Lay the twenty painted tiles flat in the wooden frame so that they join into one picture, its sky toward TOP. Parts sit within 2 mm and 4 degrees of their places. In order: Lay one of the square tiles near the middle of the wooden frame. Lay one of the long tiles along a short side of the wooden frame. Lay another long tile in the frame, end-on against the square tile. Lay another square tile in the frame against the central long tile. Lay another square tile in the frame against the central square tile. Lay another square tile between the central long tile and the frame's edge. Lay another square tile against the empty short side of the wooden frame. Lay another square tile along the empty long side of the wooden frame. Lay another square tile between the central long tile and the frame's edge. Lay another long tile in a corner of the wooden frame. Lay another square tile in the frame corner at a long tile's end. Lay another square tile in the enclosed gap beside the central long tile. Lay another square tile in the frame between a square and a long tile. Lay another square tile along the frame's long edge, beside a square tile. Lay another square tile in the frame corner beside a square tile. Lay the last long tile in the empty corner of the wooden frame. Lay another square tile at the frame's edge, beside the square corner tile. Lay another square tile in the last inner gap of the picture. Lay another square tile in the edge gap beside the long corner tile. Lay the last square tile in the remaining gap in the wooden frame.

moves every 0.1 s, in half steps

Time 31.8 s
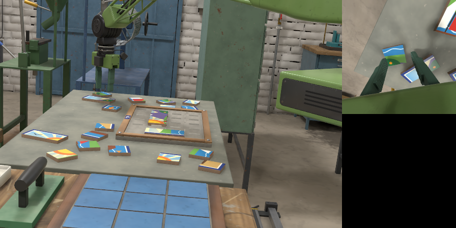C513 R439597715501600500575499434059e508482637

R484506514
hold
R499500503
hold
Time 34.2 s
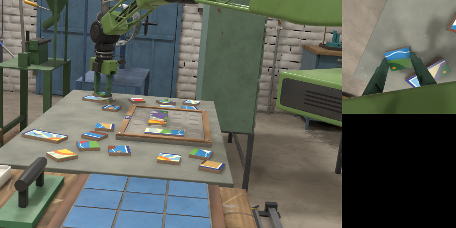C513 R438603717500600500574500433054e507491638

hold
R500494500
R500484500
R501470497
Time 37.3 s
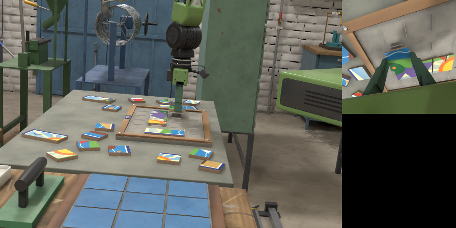C513 R511595643500600500496500400054e527419623

hold
hold
hold
R498508501
R498516501
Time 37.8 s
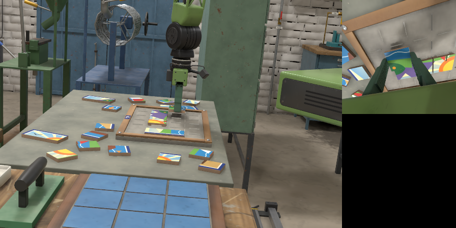C513 R511595643500600500496500400054e527419623

R497520499
R499518498503498501500
R500514500
R500510500500500500500
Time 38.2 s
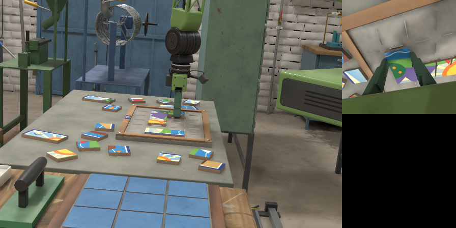C513 R510599643500600501497501400054e525423625

hold
hold
hold
R498500501500500500510
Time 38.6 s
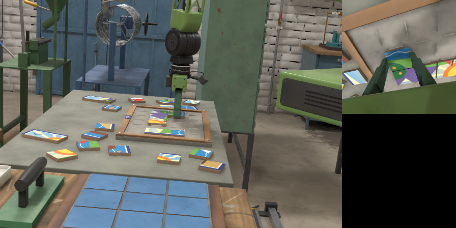C513 R510600643500600500497500400054e525423625

R498500501500500500506
hold
hold
hold
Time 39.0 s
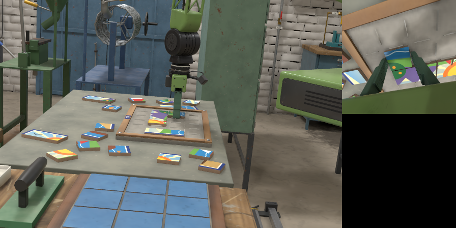C513 R510600643500600500497500400060e525423625

R502494499
R501486502
R496476506
R491472513500498500500
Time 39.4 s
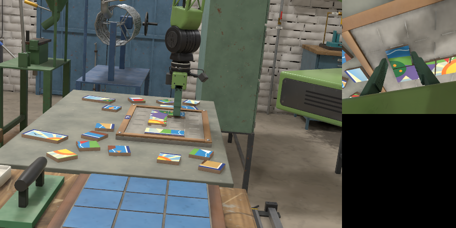C513 R510597644500600500497500400060e526421624

R477474535500492500500
R465480561500488500500
R450490581500484500500
R442498593500482500500
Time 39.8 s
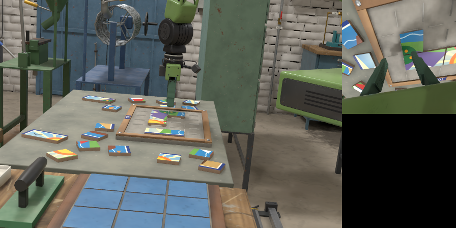C513 R503592655500600500505500400060e527421625

R439500600500482500500
R438500602501482502500
R438500602501480502500
R439502601501480502500
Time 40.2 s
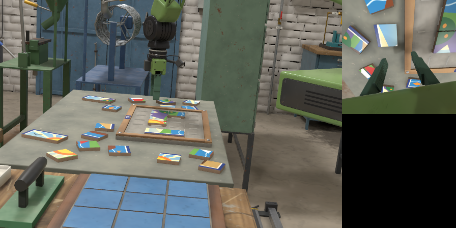C513 R490592674500600500517500402060e525430630

R440508599502482499500
R442512593502482499500
R449518579501484502500
R463520562501488502500
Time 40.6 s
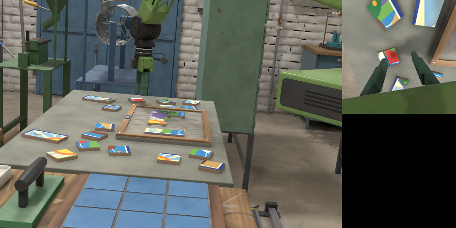C513 R476595697500600499532499405060e522445636

R477518540
R487514519503496501500
R494506507
hold
